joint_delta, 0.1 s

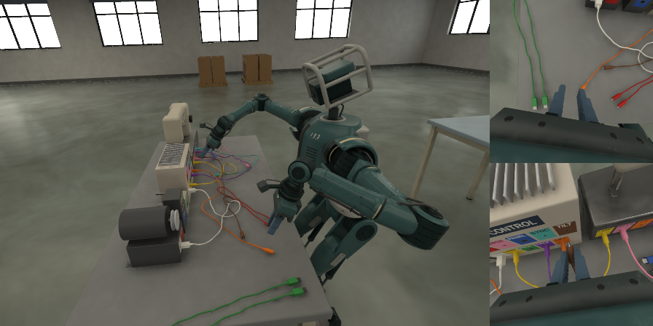R joints 112 52 -114 103 -111 57 60, 590 -258 128, 62 0 -78, -1 -100 0, 12. L joints 113 96 -93 131 -89 87 26, 355 371 159, 37 -6 -93, -17 -99 -1, 23. Torso joints 344. Base. Camera 485 957 672, -9 -89 -45, -99 11 -3

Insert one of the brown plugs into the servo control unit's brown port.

R489488503475502489485488 B500500500
